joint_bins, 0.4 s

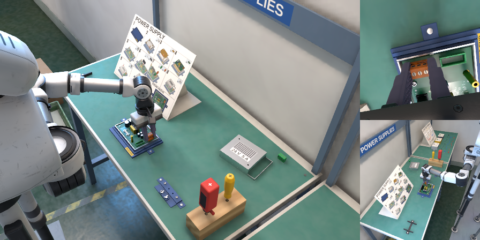R joints -94 94 100 115 84 76 65, 597 241 42, 2 -12 -99, -100 -10 -1, 22. Torso joints 671. Base. Camera 211 -682 1094, 35 62 -70, 87 -49 0

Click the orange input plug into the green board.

127 131 123 130 124 131 127 0 128 128 128 128
